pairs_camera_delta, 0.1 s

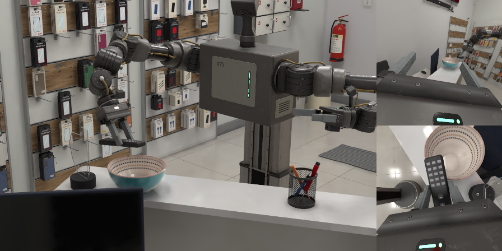R -206 49 1923, 40 91 -11, -60 17 -78, 43. L 354 -32 1777, -95 -5 -30, -29 -15 94, 110. Camera 1875, 0 -95 -32

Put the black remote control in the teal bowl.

R: position x=+19 y=-5 z=-45 rotation rx=-3.5 ry=+8.7 rz=-1.1 grip=-10 | L: position x=+0 y=+0 z=+0
